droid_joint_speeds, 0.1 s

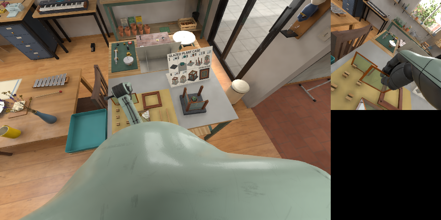R joints -16 13 105 -11 -81 16, 642 142 204, 3 0 -100, 100 -2 3, 0, tips 19 47 148, 31 63 150, 9 64 149, -13 51 67. Torso joints 773. Camera 92 -15 934, 45 -11 -89, -23 -97 0

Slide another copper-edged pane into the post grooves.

[0.48, -0.05, 0.31, 0.30, -0.20, -0.45, 1.00, 0.000, 0.000, 0.000, 0.000, 0.000, 0.000, 0.000, 0.000, 0.000, 0.000, 0.000, 0.000, 0.000]
